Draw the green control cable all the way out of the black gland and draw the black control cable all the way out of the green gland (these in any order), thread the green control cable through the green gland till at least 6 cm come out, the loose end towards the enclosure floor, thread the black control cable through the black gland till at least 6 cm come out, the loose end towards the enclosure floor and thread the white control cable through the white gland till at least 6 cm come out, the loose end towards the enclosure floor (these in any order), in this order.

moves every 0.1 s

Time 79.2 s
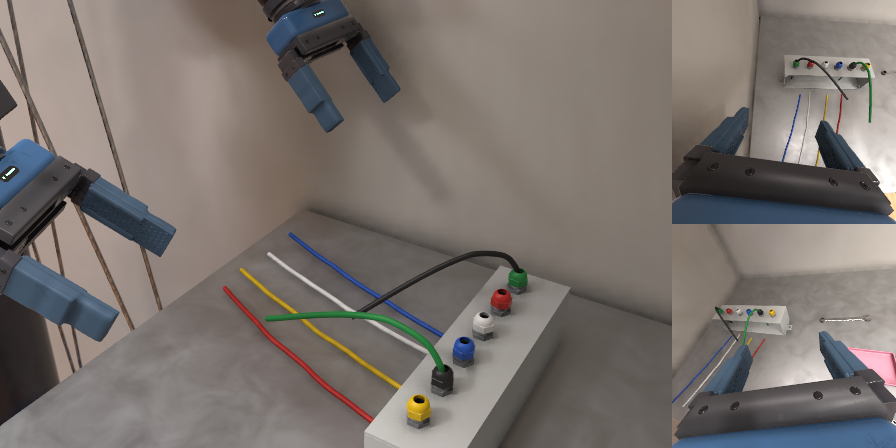C530 R464583369584552485479506403094e354543430 L509585459555571457434506425094e400541508

hold
B502496506
B506486520
B512474537
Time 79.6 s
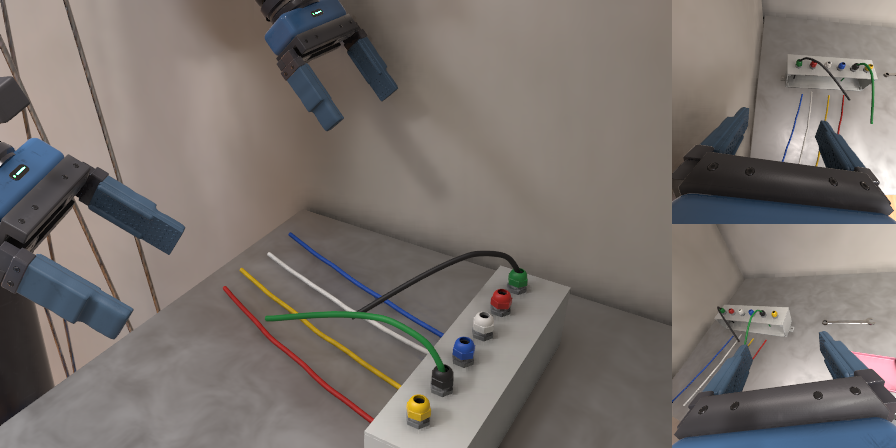C530 R467583369584552488483505402094e355543426 L508585461557571459438505422094e399541505

B518464550
B521459557
B520459558
B517464551
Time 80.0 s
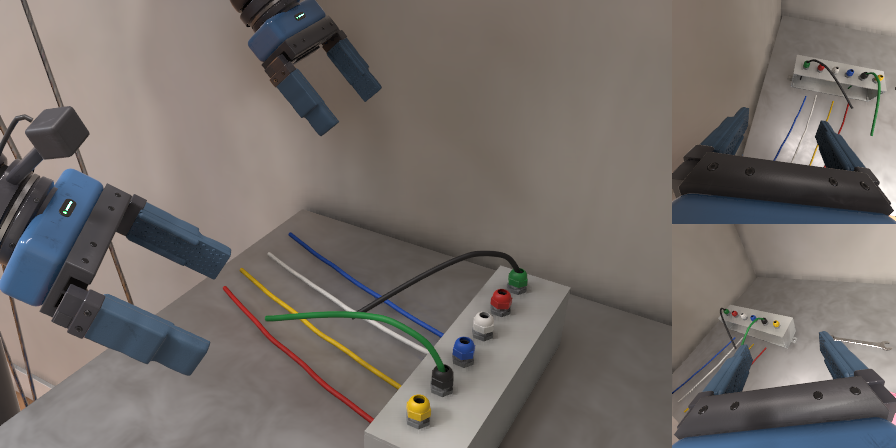C530 R480584360585552503500506400094e359543401 L505584457563571470452506413094e390541486

B513474537
B506488519
hold
hold
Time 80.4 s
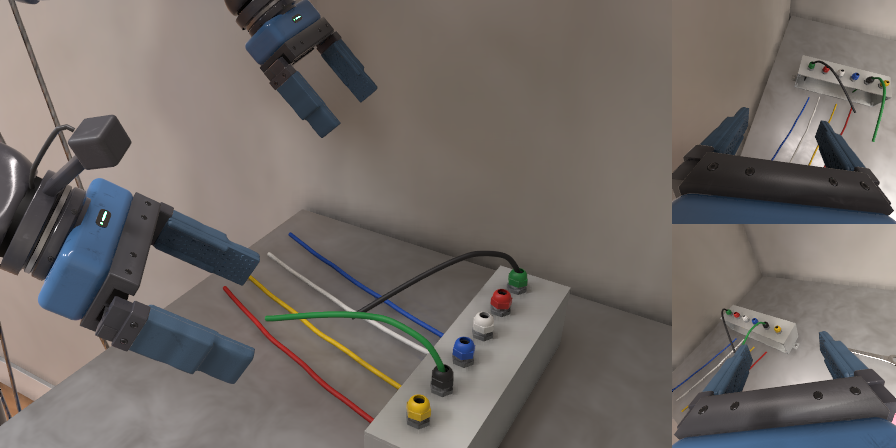C530 R485583360585553507505506400094e363543390 L505585459565571473456506410094e387541478

hold
hold
hold
hold
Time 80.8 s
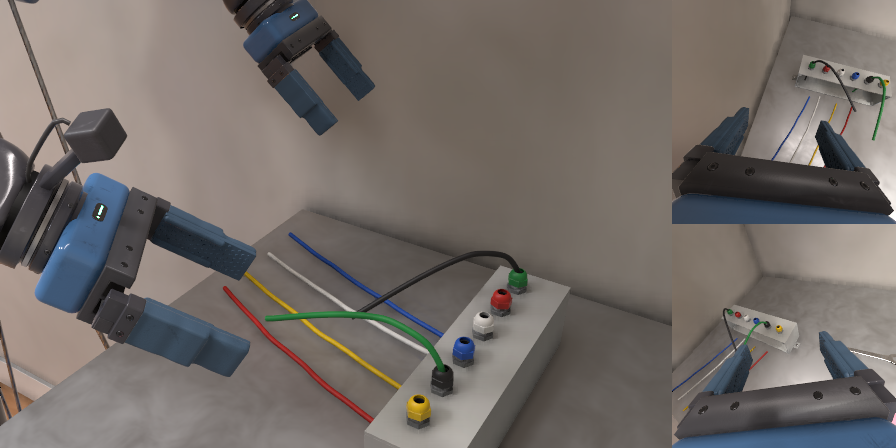C530 R484583360585552507505506400094e363543391 L504585458565571473456506410094e387541478

hold
hold
hold
R501500503497498500500 L502499500502503499500
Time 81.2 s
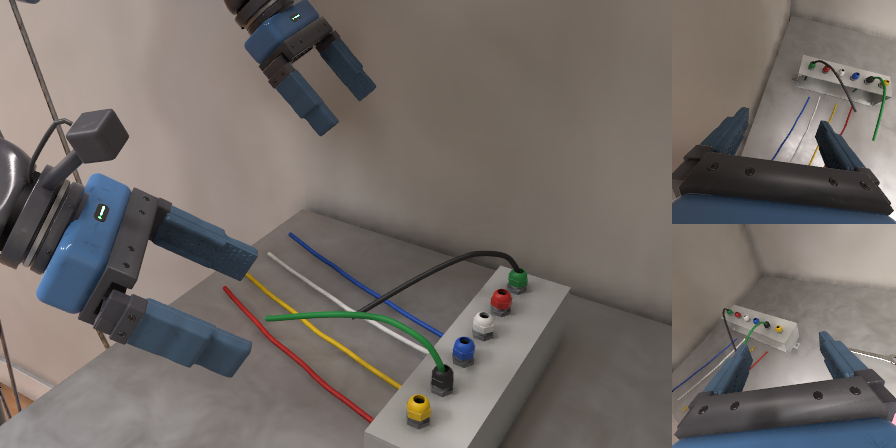C530 R484583361585552507505505400094e363543390 L505585459565571473456506411094e387541478

R504501504494495501500 L505499496505506498500
R509502507489490502500 L509499492509510497500
R513502511483486503500 L513498490513515496500
R515503515479484503500 L516498490516519495500
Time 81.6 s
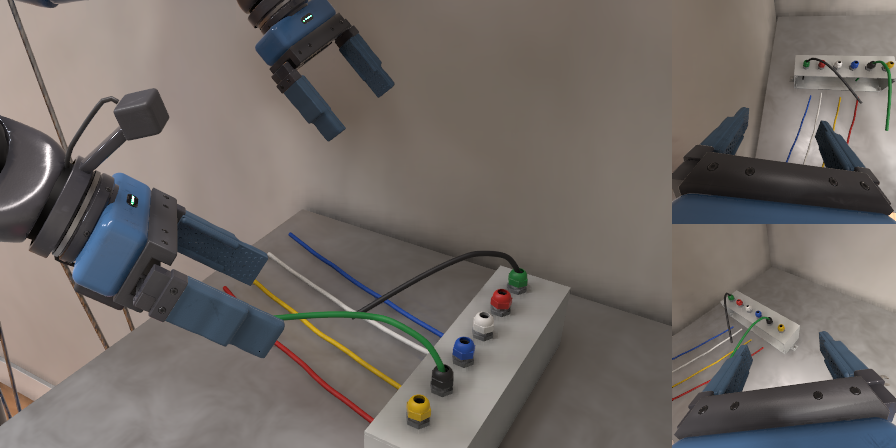C530 R489584365582557510522485404094e364545386 L509584455563572472441523423094e392543480

R516503518477482503500 L518498490518522495500
R516503519477480504500 L518497489519523495500
R516502517477480504500 L517497489519523494500
R516503516477480503500 L516498490518523494500
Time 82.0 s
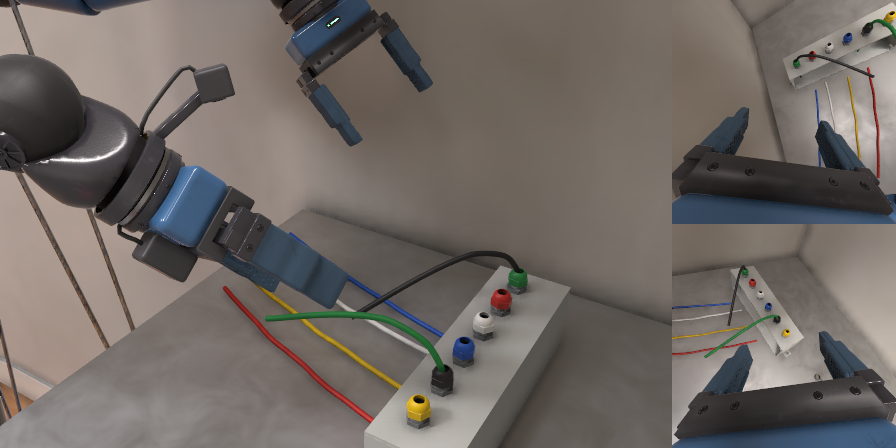C530 R496586373576565511549455425094e371548378 L517583451560575472422546458094e403548481

R517503517477480502500 L514498491518523494500
R517503518478479501500 L511498492518523494500
R517502518478478501500 L509498494517524494500
R516502518478477501500 L509498494517524495500
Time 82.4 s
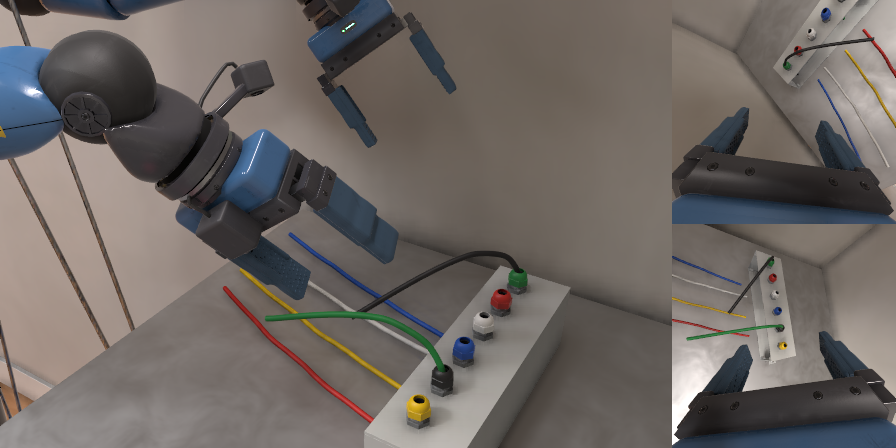C530 R503587381571570511569436465094e381551373 L522582448556578472419559502094e411550480

R517502518479477501500 L508498495517524495500
R517503517480477501500 L507498495517524495500
R517502517480477500500 L506498496517524495500
R517502518480477500500 L503499498516525495500
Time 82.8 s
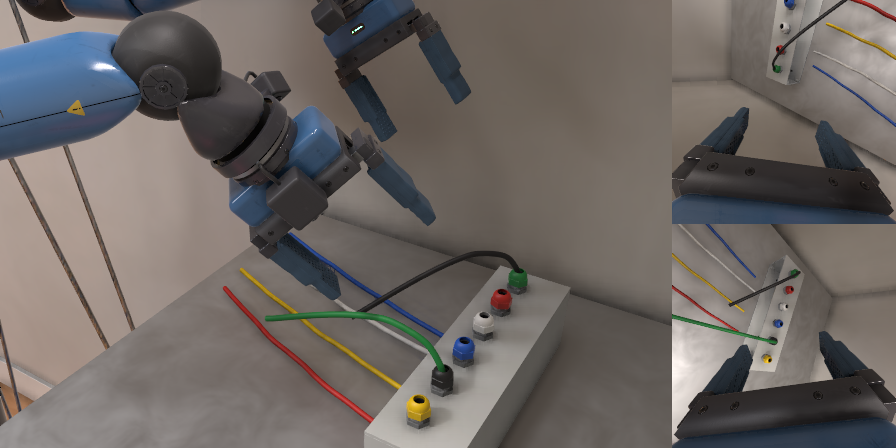C530 R511588388566574513573433512094e392552373 L525582446552581473433559546094e418552479

R516502518480476500500 L500499500516526495500
R516502518480475500500 L498499501515526495500
R517502518481475500500 L497498502515525494500
R517502517481476499500 L497498502515525494500
